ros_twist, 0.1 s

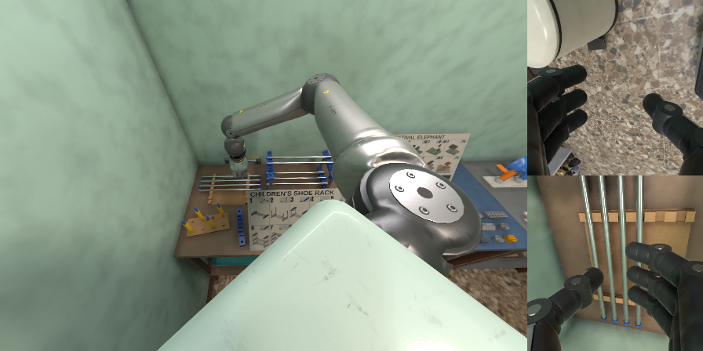R 590 -331 959, 22 -17 -96, -74 61 -27, 20, tips 0 -20 145, 23 18 146, 0 18 146, -23 18 147. L -193 316 524, -32 25 -91, 50 -77 -39, 50, tips 0 34 145, 23 -33 147, 0 -33 147, -23 -33 147. Base. Head -41 52. Camera 109 -51 1616, 46 -41 -78, -66 -75 0

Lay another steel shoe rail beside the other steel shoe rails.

right_twist: {linear: {x: 0.082, y: 0.161, z: -0.174}, angular: {x: 0.10, y: 0.02, z: 0.00}}
right_gripper: {position: 0.020}
right_thumb: {thumb_x: 0.000, thumb_y: 0.000, thumb_z: 0.000}
right_index: {index_x: 0.000, index_y: 0.000, index_z: 0.000}
right_middle: {middle_x: 0.000, middle_y: 0.000, middle_z: 0.000}
right_ring: {ring_x: 0.000, ring_y: 0.000, ring_z: 0.000}
left_twist: {linear: {x: 0.001, y: 0.004, z: -0.001}, angular: {x: 0.00, y: 0.00, z: 0.00}}
left_gripper: {position: 0.050}
left_thumb: {thumb_x: 0.000, thumb_y: 0.000, thumb_z: 0.000}
left_index: {index_x: 0.000, index_y: 0.000, index_z: 0.000}
left_middle: {middle_x: 0.000, middle_y: 0.000, middle_z: 0.000}
left_ring: {ring_x: 0.000, ring_y: 0.000, ring_z: 0.000}
cmd_vel: {linear: {x: 0.000, y: 0.000}, angular: {z: 0.00}}
head: {pan: 0.00, tilt: 0.00}
